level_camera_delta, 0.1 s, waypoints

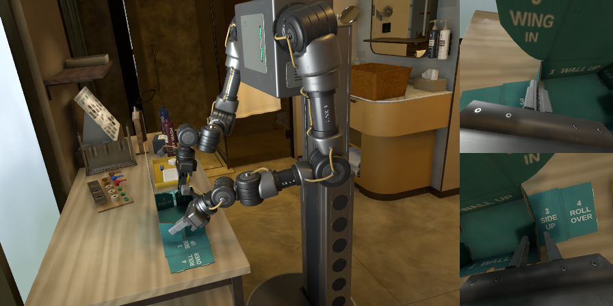R -235 567 1182, -24 97 -5, -25 -1 97, 30. L -231 591 948, -81 58 6, 8 1 100, 3. Base. Camera 641, -3 35 94, 100 9 0

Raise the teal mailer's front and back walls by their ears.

R493471510493500526470 L501505500498500501502 B500500500
